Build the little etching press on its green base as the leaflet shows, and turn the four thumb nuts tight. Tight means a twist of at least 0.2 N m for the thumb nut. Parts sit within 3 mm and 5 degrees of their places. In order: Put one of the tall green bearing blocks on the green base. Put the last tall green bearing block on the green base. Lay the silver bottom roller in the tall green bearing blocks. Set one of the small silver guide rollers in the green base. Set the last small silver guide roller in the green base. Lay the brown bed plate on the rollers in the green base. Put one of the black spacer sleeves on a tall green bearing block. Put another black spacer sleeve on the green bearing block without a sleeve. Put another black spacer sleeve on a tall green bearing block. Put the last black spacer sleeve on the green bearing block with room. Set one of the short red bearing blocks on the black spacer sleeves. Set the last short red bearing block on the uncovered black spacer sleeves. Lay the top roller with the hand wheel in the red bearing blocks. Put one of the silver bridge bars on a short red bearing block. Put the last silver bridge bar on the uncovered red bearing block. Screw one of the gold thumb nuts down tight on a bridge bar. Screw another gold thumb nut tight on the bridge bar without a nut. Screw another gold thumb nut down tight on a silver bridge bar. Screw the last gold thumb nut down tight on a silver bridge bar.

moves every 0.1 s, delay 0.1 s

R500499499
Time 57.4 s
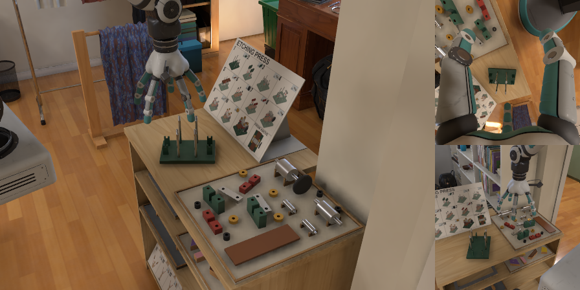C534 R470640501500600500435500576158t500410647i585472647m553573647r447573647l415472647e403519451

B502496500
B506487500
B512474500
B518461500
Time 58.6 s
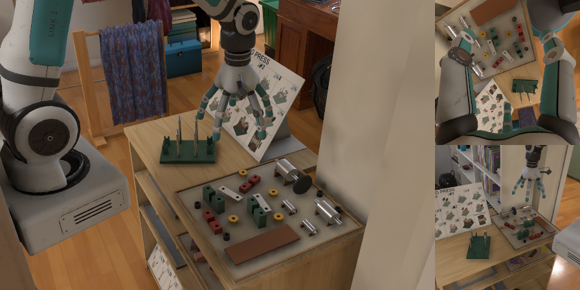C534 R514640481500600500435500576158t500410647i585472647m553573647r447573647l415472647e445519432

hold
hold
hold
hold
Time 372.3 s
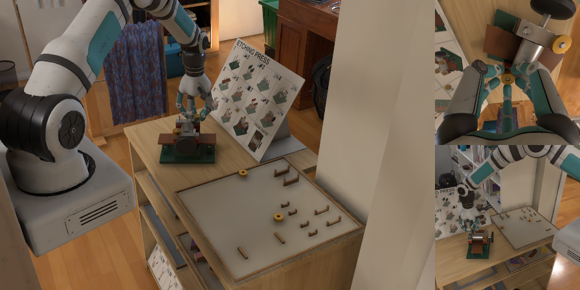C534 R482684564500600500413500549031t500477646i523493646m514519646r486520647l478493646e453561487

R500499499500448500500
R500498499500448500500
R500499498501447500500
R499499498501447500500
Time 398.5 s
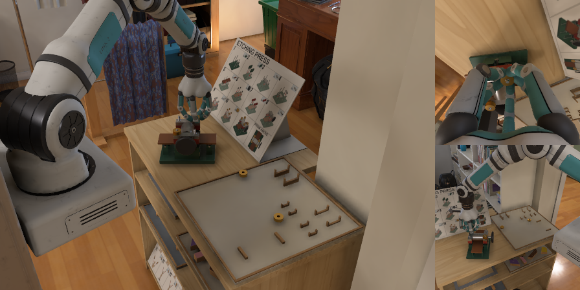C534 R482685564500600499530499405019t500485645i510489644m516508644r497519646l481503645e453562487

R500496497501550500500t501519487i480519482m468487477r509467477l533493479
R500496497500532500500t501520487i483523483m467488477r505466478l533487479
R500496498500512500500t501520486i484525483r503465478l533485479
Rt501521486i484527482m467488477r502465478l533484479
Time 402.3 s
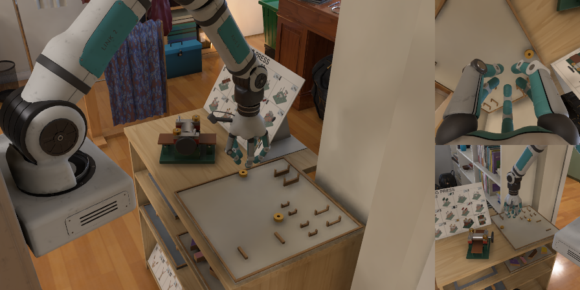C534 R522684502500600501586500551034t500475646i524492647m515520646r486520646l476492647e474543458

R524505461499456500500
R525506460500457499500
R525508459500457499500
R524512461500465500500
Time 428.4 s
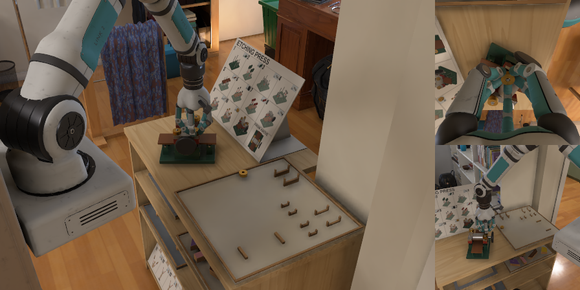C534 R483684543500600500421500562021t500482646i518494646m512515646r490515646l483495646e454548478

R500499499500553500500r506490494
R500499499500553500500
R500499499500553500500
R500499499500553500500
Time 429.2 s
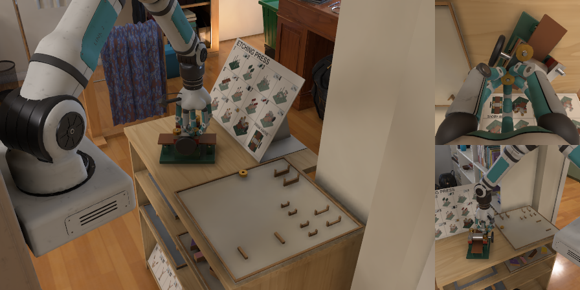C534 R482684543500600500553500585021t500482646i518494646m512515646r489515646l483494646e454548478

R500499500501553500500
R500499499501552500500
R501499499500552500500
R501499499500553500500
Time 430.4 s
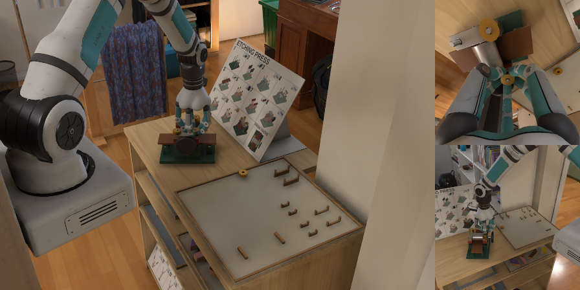C534 R482685543500600500515500401021t500482646i518494646m512515646r489515646l482495646e454549478

R500499499500529499500
R500499498500510500500
hold
hold
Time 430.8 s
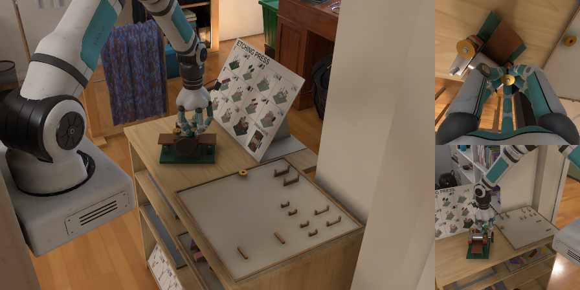C534 R482685543500600500479500402021t500482646i517494646m512515646r489515646l482495646e454549478

R500499498500499500500t500506497i493502497m494494496r505493496l509503496
R500499498500498500500t500502499i498501499m498498499r502498499l503501499
R500499499500496500500t500499500i501500500m500501500r500501500l499500500
R500499499500491500500r500501500
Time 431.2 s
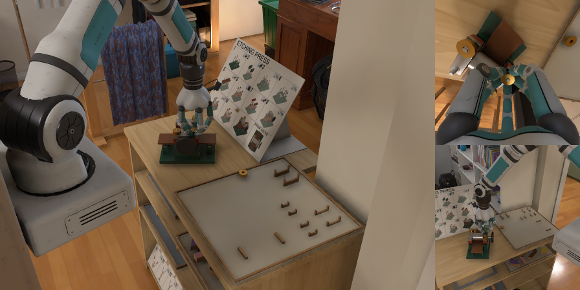C534 R482685543500600500480500402022t500482646i518494647m512516647r489515647l482494647e454549478

R500499498500474500500t500499500m501501500r500501500
R500499498501457500500t500499500i501499500r500501500l499500500
R500499499501449500500t500497500i503498500m502502500r498503500l497499500
R500499499500448500500t500496500r498503499
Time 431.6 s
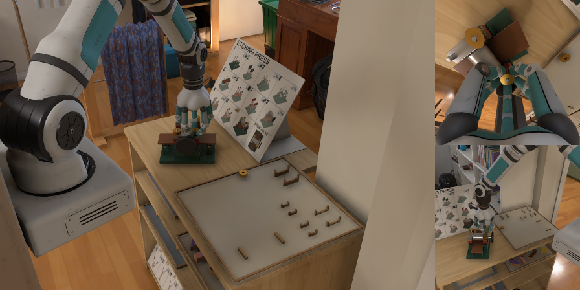C534 R482685543500600500516500401025t500480647i519494647m513517647r488517647l480494647e454548478

R500499499500447500500t500497499r498502499
R500499499500447500500
R500499498500448500500t500499500i501500500
R500499498500448500500m500501500
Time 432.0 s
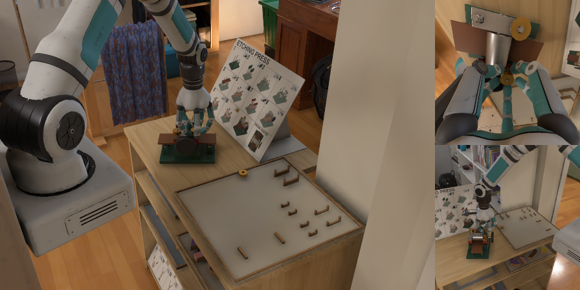C534 R482685543500600500586500449031t500476646i522492647m514519647r486519646l478493647e454548478

R500499499500447500500
R500499499500447500500
R500499499500447500500
R500498499500448500500
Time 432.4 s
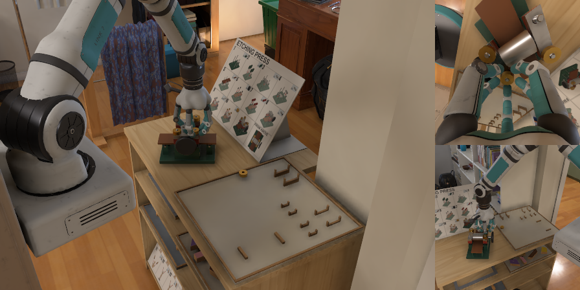C534 R482685543500600500597500524032t500476647i523492647m514519647r486519646l477493647e454548478

R500498499500448500500
R500499498500447500500
R500499498500447501500
R500499499500448501500
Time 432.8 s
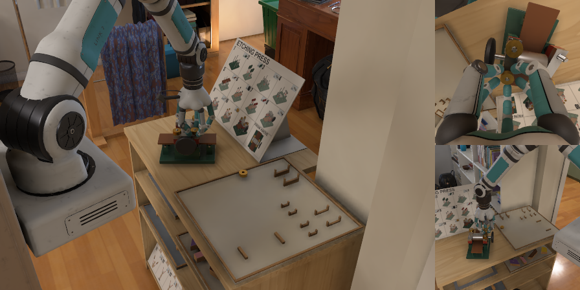C534 R483685543500600500552500585032t500476647i523492647m514519647r486519646l477493647e454548478

R500499499500448500500
R500499499500447500500
R499499499500447500500
R500499499501447500500
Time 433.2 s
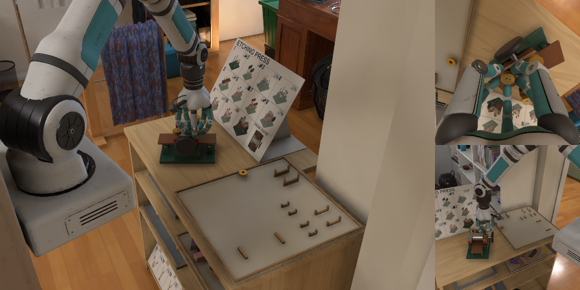C534 R483685543500600500487500599032t500476647i523492647m514519647r486519646l477493647e454549478

R500499498501447500500
R500499498500448500500
R500499499500448500500
R500499499500447500500
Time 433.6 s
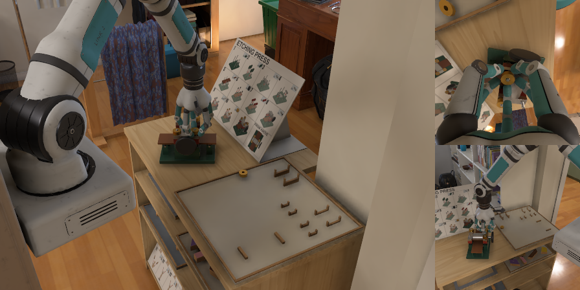C534 R482685543500600500416500554032t500476647i523492647m514519647r486519646l477493647e454549478

R500499499500447500500
R499499499500448500500
R500498499501448500500
R500498498501447500500
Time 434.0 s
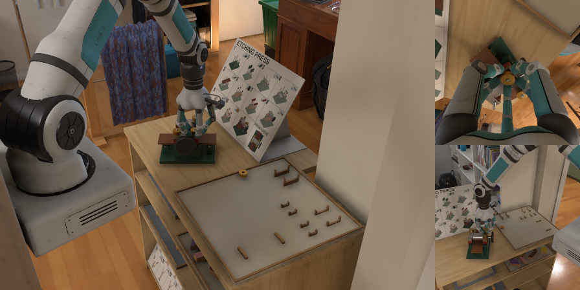C534 R482685543500600499402499479032t500476647i523492647m514519647r486519646l477493647e454549478

R500499498500447500500
R500499499500452500500
R500499499500471500500
hold
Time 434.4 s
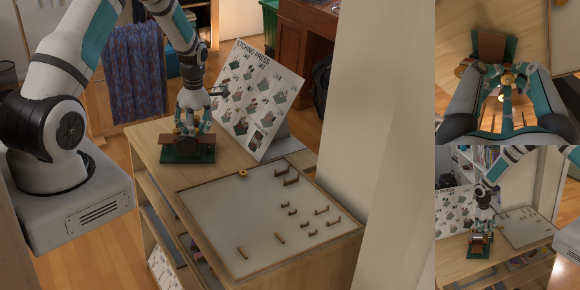C534 R482685543500600499435499424032t500476647i523492647m514519647r486519646l477493647e454549478

hold
Ri499501500m500499500l501500500
R500499499501503500500t500504500i496502500m498497500r502498501l505501500
R500499499501509500500t500505500i495502500m497496500r503497501l506501500
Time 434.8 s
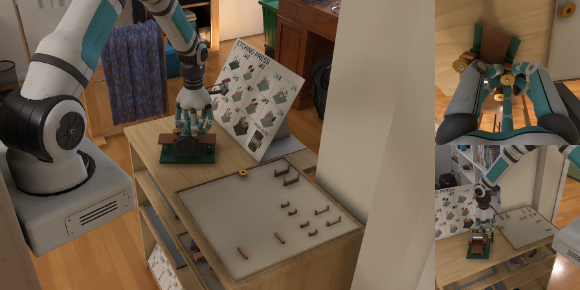C534 R483685543500600499442499418032t500476647i523492647m514519647r486519646l477493647e454549478

R500499498500526500500t500505500i495502500m497496500r503496500l506502499
R500499498500543500500t500505500i494502500m497495500r504495500l506502500
R500499499500551500500t500505500i499500499m499499499r504495499l502500499
R500499499500553500500t500501500i497501499m498498499r501498499l504500499
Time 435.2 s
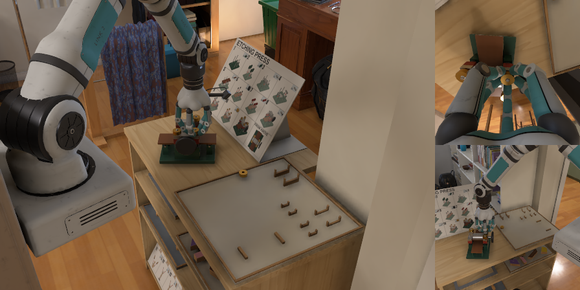C534 R483684543500600500412500452023t500481647i519494648m512516648r489516648l481495648e454548478

R500500499500553500500t500503497i492503495m495494496r503494496l509501495
R500499499500553500500t500507495i487505493m491490493r506491493l513503493
R500499499500553500500t500509495i485506492m490489492r507489493l515503492
R500499499500553500500t500508496
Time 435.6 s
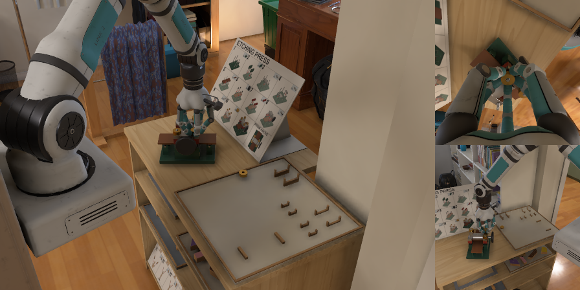C534 R482685543500600500404500528021t500482646i518494647m512515647r489515646l482496647e454549478

R500498499500552500500m491490493
R500498499500552500500
R500498499500553500500i486505493
R500498499500553500500
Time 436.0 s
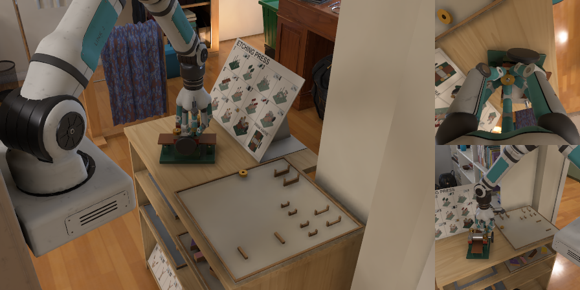C534 R482685543500600500443500582020t500482646i518494647m512514646r489515646l482496647e454549478

R500498499500553500500
R500499499500553500500
R500499499501553500500
R500498499501553500500
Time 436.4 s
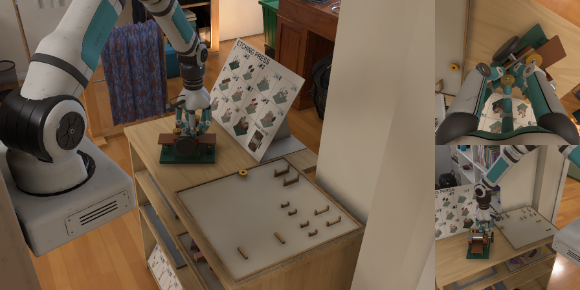C534 R482685543500600500526500596020t500482646i518494647m512514646r489515646l482496647e454549478

R500498499500553500500
R500499499500553500500
R500499499500553500500
R500498499500553500500
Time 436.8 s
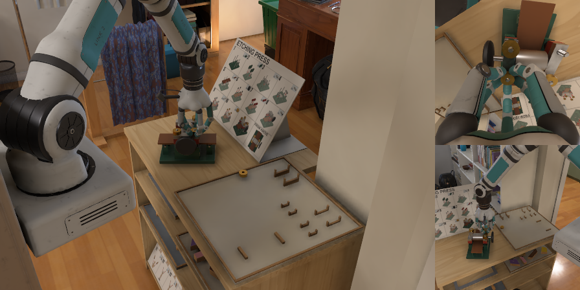C534 R482685543500600500587500550020t500482646i518494647m512514646r489515646l482496647e454549478

R501498499500553500500
R500498499500553500500i486504492m491491494r507491494l515502492
R500499499500553499500
R500499499500553499500
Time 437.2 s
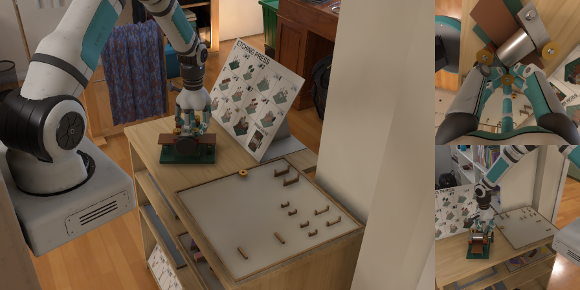C534 R482685543500600500597500474020t500482646i518494647m511514646r489515646l482495647e454549478

R500498499501553500500
R501498499501553500500
R501499499500552500500
R500499499500552500500
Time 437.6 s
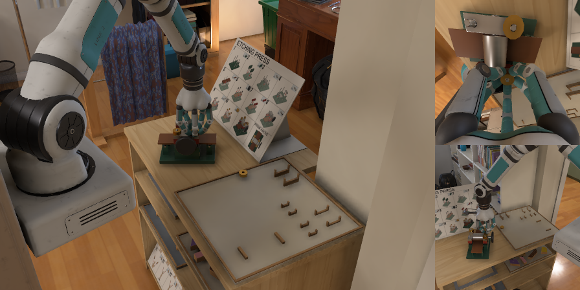C534 R482685543500600500551500414020t500482646i517494647m511514646r489515646l482495647e454549478

R500498499500553500500
R500498499500548500500
R500499499500529499500
R500498499500511499500
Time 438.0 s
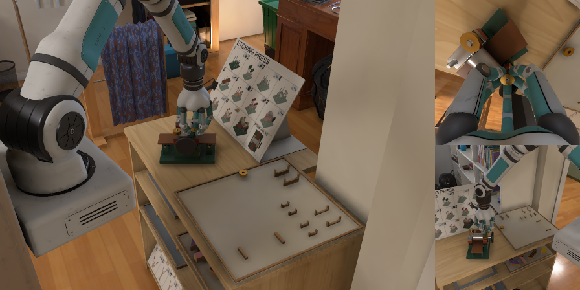C534 R482685543500600500488500401020t500482646i517494647m511515646r489515646l482495647e454549478

R500498499500502500500r508492494l516501492
hold
hold
R500498499500499500500t500506497i490503495m494493496r506494496l511501495
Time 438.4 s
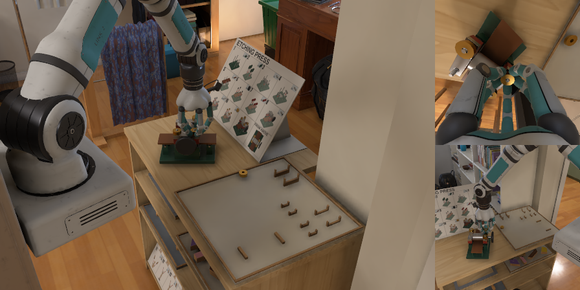C534 R482685543500600500478500402021t500482646i518494647m511515647r489515646l482495647e454549478

R500498499500497500500t500502499i497501499m498498499r502498499l503501499
R500499499500495500500t500499500i501500500m500501500r499500500l499500500
R500499498500491500500r500501500
R500499498500474500500t500499500m501500500r500501500
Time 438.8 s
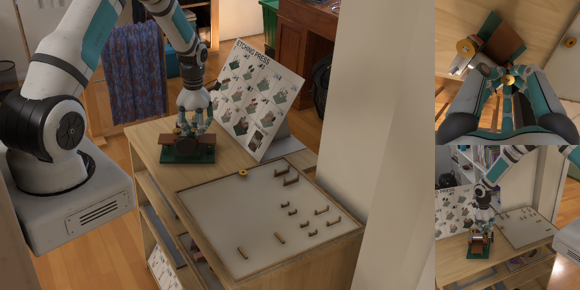C534 R482685543500600500484500401023t500481646i519494647m511516647r487516647l481495648e454549478

R500499499500457500500t500499500i501499500m501500500l499500500
R500499499501448500500t500497499i503498499m503502499r499503499l497499499
R500499498501446500500t500496499m503503499r498503499l496499499
R500499498500446500500t500497500i503499500r498503499
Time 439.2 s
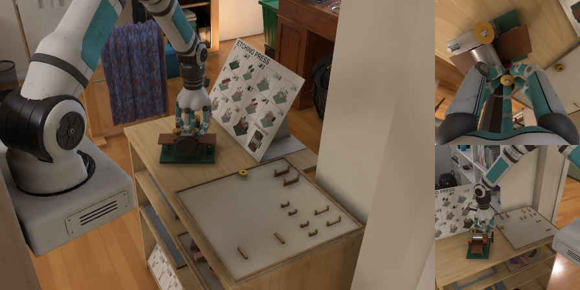C534 R483685543500600500545500411027t500479646i520493647m513517647r487518646l479494647e454549478

R500499498500446500500m501502500r499501500l498499500
R500499499500446500500
R500499499500446500500
R499499499500446500500l500499500
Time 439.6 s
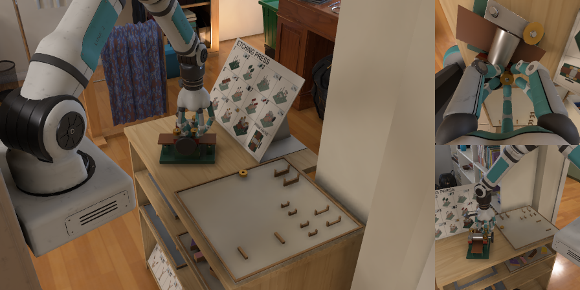C534 R483685543500600500592500460032t500477646i522493647m514519646r485520646l477493647e454549478

R500499498500446500500
R500499498500447500500
R500499499500447500500
R500499499500446500500
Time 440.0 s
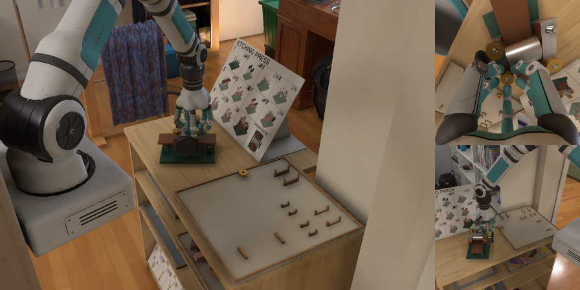C534 R483685543500600500593500538032t500476646i523493647m514519646r486519646l477492647e454549478

R500499499500446500500
R500499498500446500500
R500499499500446500500
R500498499500446500500
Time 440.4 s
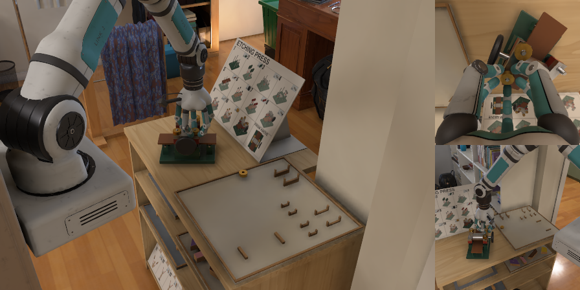C534 R483685543500600500529500596032t500476646i523493647m514519646r486519646l477492647e454549478

R500498499500446500500
R500499498500446500500
R500499498500447500500
R499499499500447500500
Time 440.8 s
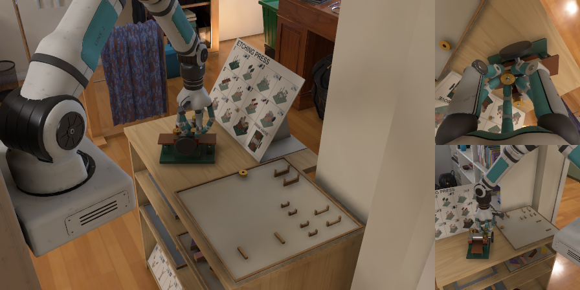C534 R483685543500600500451500587032t500476646i523493647m514519646r486519646l477492647e454549478

R499499499500446500500
R500499499500446500500
R500499499500446500500
R500499499501446500500
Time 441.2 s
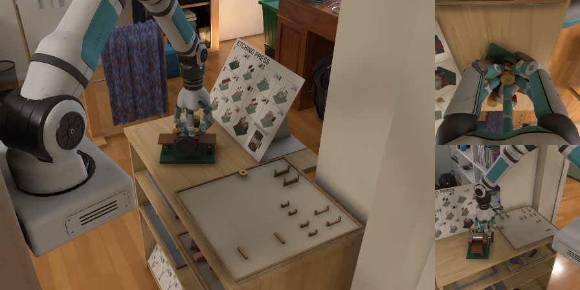C534 R483685543500600500404500527032t500476646i523493647m514519646r486519646l477492647e454549478

R500499499501446500500
R500498498500446500500
R500498498500446500500
R500499499500457500500
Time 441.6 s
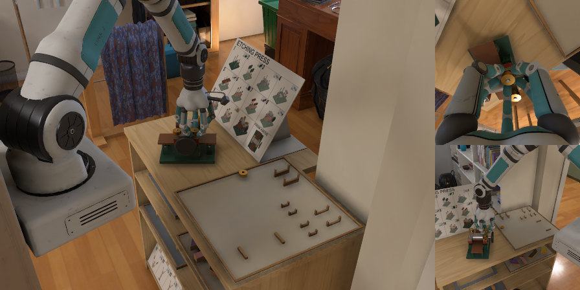C534 R482685543500600500409500459032t500476646i523493647m514519646r486519646l477492647e454549478

R500499499500477500500
hold
hold
hold
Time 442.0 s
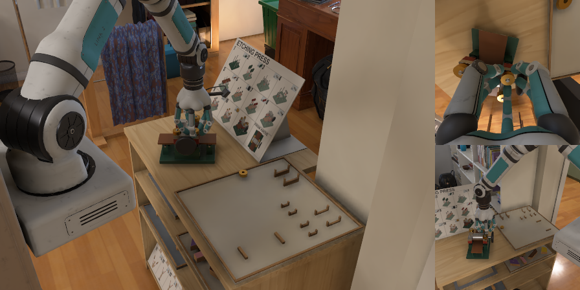C534 R482685543500600499433499426032t500476646i523493647m514519646r486519646l477492647e454549478

R500499498501503500500t500502501i496501500m498498501r502498501l503501500
R500499498501509500500t500504501i495502500m497497501r503497501l505502500
R500499499500526500500t500505500i494502500m497496500r503496500
R500499499500543500500t500506500i494502500m496495500r504495500l505502500
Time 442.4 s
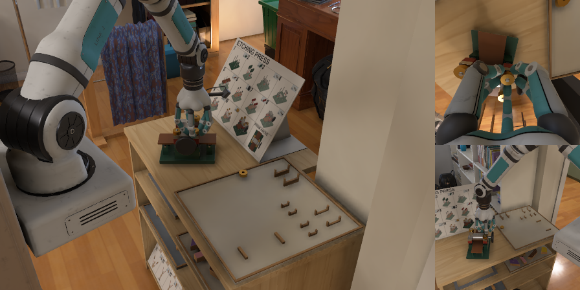C534 R483685543500600500428500430029t500478647i520493647m513518647r487518647l479493647e454548478

R500499499500551500500t500506499i499500499m496495499r504495499l506502499
R500499499500552500500t500502499i495502498m497497498r502497498l504501498
R499499499500553500500t500511493i482506489m489486490r510486490l517505490
R500499499500553500500t500519487i471510480m482477480r516476481l527508481
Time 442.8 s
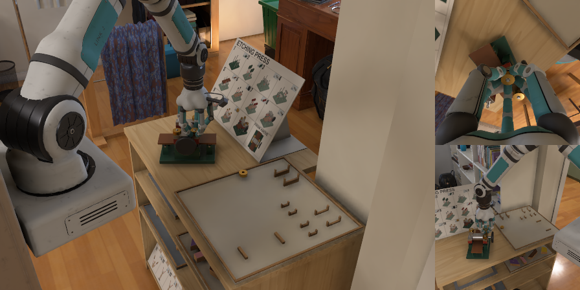C534 R483685543500600500400500492022t500482648i519494648m513516648r489516648l482495648e454549478

R500499499500553500500t500524484i467511475m478473475r519473476l532510476
R500498499500553500500m478475476
R500498499500552500500l530511477
R500498499500552500500
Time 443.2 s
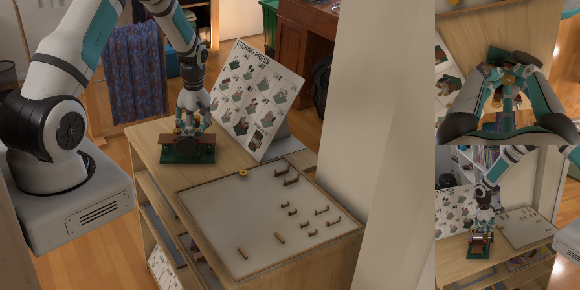C534 R483685543500600500430500571019t500484646i517495647m512514646r490515646l484494646e454549478

R500497500500553500500
R500497500500553500500
R500498500501553500500
R500497500501553499500
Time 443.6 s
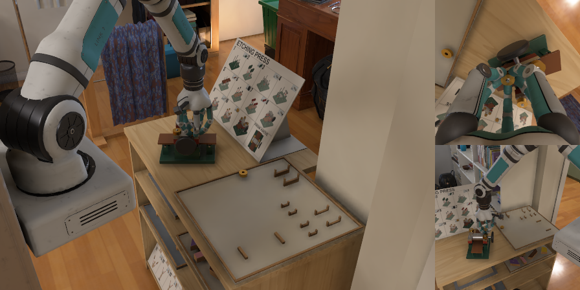C534 R482685543499600499490501600019t500483646i517495647m512514646r490515646l484494646e454549478

R500497500500552499500
R500497500500552500500
R501497500501553500500
R501497500501553500500m477476476r518473477l529512477
